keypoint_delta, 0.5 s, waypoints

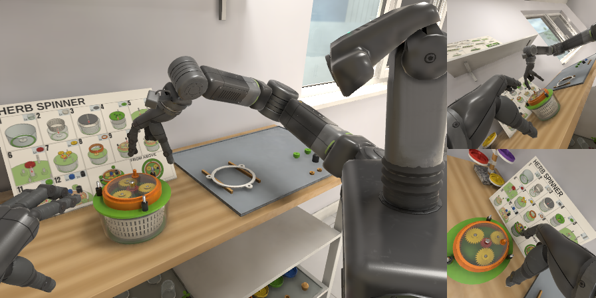R -175 308 655, 0 100 0, -91 0 41, 96, tips 15 -12 123, 24 102 126, 6 103 126, -10 41 66, -22 39 59. L -225 286 322, 12 64 76, -10 77 -63, 96, tips 15 12 123, 21 -106 124, 4 -106 125, -13 -107 122, -28 -104 102. Base. Camera 467, 1 40 92, 100 -2 0

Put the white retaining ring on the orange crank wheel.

R526500512485500506516501493t500515502i500492500m500492500r500500500l501500500 L500500500 B500500500
